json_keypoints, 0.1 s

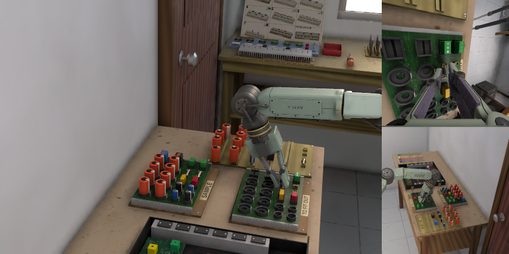R 750 -90 45, -34 28 -90, -69 57 44, 14. Base. Camera 1545 939 809, -40 -81 -43, -90 44 3
{"arm": {"points": [791.2, -124.1, 152.6, 762.1, -99.8, 37.4, 738.7, -80.2, 52.5]}, "base": [0.0, 0.0, 0.000]}

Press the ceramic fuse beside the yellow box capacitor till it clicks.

{"arm": {"points": [770.3, -106.2, 165.8, 755.6, -94.0, 46.1, 730.7, -73.2, 56.1]}, "base": [0.2, 0.0, 0.000]}
